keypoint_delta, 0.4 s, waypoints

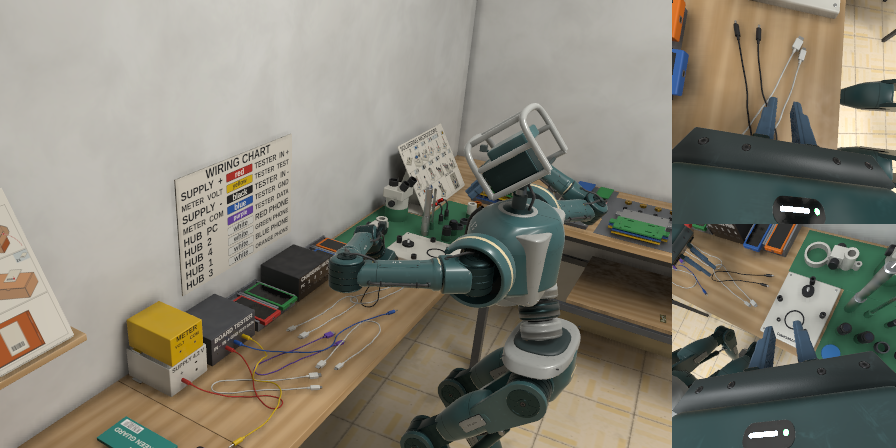R 491 828 2045, -67 74 -5, -7 1 100, 26. L 198 994 1786, 36 80 48, 79 0 -61, 20. Base. Camera 1087, 2 43 90, 100 -4 0

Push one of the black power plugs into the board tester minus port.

R500500500 L520530600493487532486488521 B500500500
